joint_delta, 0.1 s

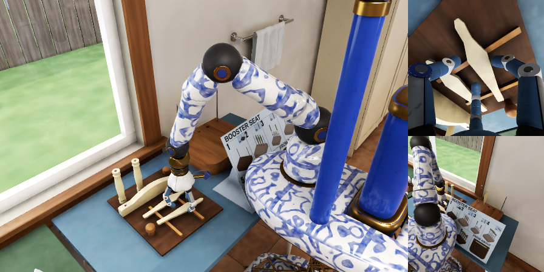R joints -51 47 -15 116 30 22 -99, 377 248 40, 0 -1 -100, -37 93 -1, 56, tips 0 -36 146, 31 18 146, -31 18 147. Torso joints 576. Base. Camera -248 779 867, 58 -60 -55, -73 -68 -3

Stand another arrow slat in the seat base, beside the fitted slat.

R511514512498504485495502t500499500i501501500m499500500 B500500500
